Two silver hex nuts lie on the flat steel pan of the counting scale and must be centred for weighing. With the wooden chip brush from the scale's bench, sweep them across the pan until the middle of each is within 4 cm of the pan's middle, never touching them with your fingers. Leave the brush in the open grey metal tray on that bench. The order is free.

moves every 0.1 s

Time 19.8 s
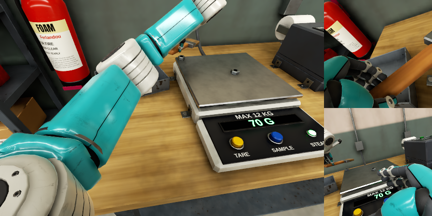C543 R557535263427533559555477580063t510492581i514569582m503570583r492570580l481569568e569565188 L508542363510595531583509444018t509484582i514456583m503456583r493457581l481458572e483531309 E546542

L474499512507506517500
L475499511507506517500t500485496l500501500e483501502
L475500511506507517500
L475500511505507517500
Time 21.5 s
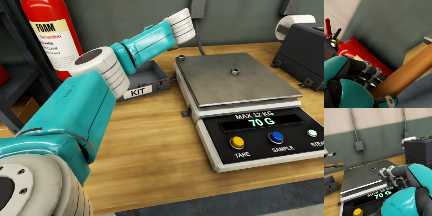C543 R557535263427533559555477580063t510492581i514569582m503570583r492570580l481569568e569564188 L490545373477587544563547439018t510484582i513456583m503456583r492456581l481458572e471535310 E546542

L508518491497495495500
L513514489498498497500
L518507486498500497500
L522503484498502496500
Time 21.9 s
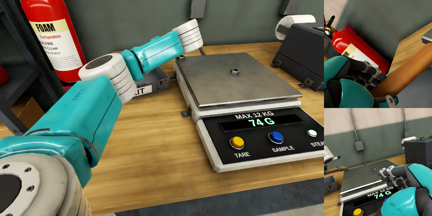C543 R557535263427533559555477580063t510492581i514569582m503570583r492570580l481569568e569564188 L496551369481590539569541440018t510483582i513455583m503456583r492457581l481459572e474538310 E546542

L523500483497503496500t499486496i500508498r501502500
L523500483497503496500
L522500483497503496500
L522500483497503495500
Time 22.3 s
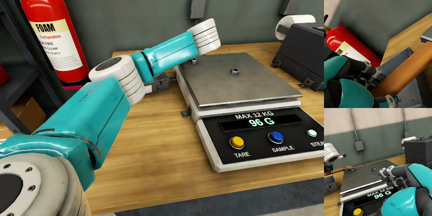C543 R557535263427533559555477580063t510492581i514569582m503570583r492570580l481569568e569564188 L506552362488592536568534436018t511483582i513455583m503456583r492457581l481459572e478538309 E546542

L522500483497503495500
L522500482497503496500
L522500482497503496500
L521499482496503496500e515496497
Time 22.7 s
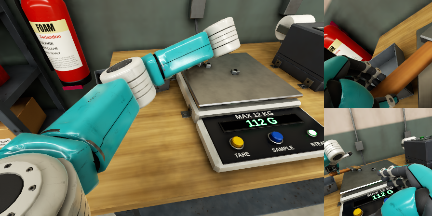C543 R557535263427533559555477580063t510492581i514569582m503570583r492570580l481569568e569564188 L516552355495594532567527431018t511483582i513455583m503456583r492457581l481459572e483539309 E546542

L519499483496502497500e513492497
L517499484497502497500t498486496r500502499e511492497
L512500488498502497500e507494498
L507499493e505496498
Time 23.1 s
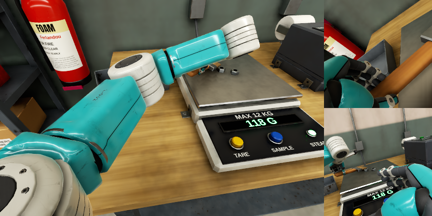C543 R557535263427533559555477580063t510492581i514569582m503570583r492570580l481569568e569565188 L523553349500596528566521428018t510483582i513455583m503456583r492457581l481459572e487536308 E546542

L502495497e506493499
L499490499
L496483501
L494478502e501486499
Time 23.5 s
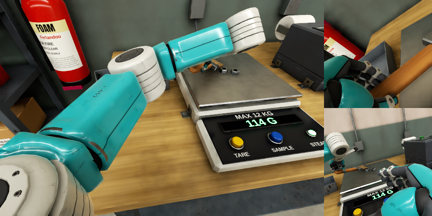C543 R557535263427533559555477580063t510492581i514569582m503570583r492570580l481569568e569565188 L524549349501596528566520428018t510483582i513455583m503456583r492457581l481459572e488533308 E546542

L495480502e501485499
L496486501
L498493500
L498497499t497486496i501508498
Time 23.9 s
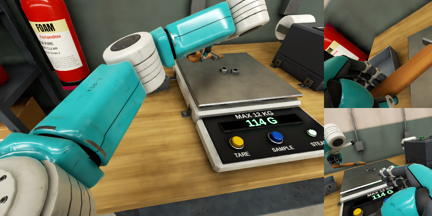C543 R557535263427533559555477580063t510492581i514569582m503570583r492570580l481569568e569564188 L523542350501596528566520428018t510483582i513455583m503456583r492457581l481459572e487528307 E546542

hold
hold
hold
hold
